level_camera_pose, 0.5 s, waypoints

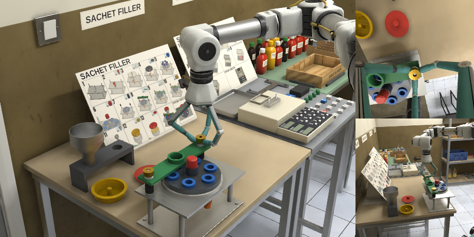R 58 641 1112, 0 100 0, 99 0 13, 21, tips 0 -17 167, 15 9 167, -15 9 167. Base. Camera 776, 0 44 90, 100 1 0
R515660528500600500599500513021t500500500i500500500m500500500 B500500500

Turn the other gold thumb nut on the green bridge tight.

R515660528500600499537499407007t500507496i492494495m508494496
